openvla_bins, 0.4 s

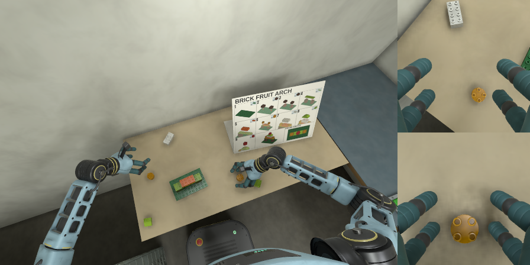R 182 207 891, -49 51 71, -26 -86 44, 52, tips 19 -34 131, 19 34 131, -19 35 131, -19 -34 131. L -250 107 801, 36 -5 93, 80 52 -28, 64, tips 19 40 131, 19 -40 131, -19 -40 131, -19 40 131. Base. Camera 1708, -3 -45 -89

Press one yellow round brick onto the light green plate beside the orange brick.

128 128 129 128 128 128 55 128 132 127 128 123 127 128 123 127 128 133 127 128 128 128 128 128 128 146 128 128 128 128 128 128 128 128 128 128 128 128 128 128 128
